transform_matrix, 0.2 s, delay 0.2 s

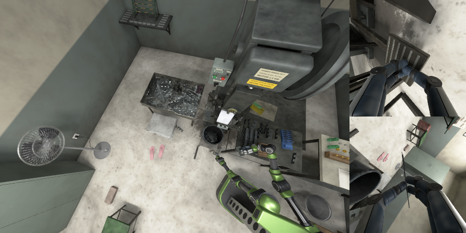R 376 468 843, -75 58 -32, -56 -30 77, 0, tips 0 -10 144, 12 3 145, -12 3 145. L 310 534 135, 52 37 -77, -63 -45 -64, 0, tips 0 -3 142, 12 -8 146, -12 -7 146. Base. Camera -38 899 2167, 21 27 -94, 61 -79 -9
right matrix: -0.347 -0.561 -0.751 0.376 -0.759 -0.302 0.576 0.468 -0.551 0.770 -0.321 0.843; gripper: 0.000; thumb: 0.000 -0.010 0.144; index: 0.012 0.003 0.145; middle: -0.012 0.003 0.145
left matrix: 0.579 -0.627 0.521 0.310 -0.816 -0.446 0.368 0.534 0.002 -0.638 -0.770 0.135; gripper: 0.000; thumb: 0.000 -0.003 0.142; index: 0.012 -0.008 0.146; middle: -0.012 -0.007 0.146
base: 0.000 0.000 0.000

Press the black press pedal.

right matrix: -0.348 -0.560 -0.752 0.377 -0.760 -0.301 0.576 0.471 -0.549 0.772 -0.322 0.842; thumb: 0.000 0.012 0.132; index: 0.012 -0.019 0.133; middle: -0.012 -0.019 0.132
left matrix: 0.580 -0.636 0.509 0.309 -0.815 -0.456 0.358 0.533 0.005 -0.623 -0.783 0.125; thumb: 0.000 0.000 0.143; index: 0.012 -0.001 0.145; middle: -0.012 0.000 0.145
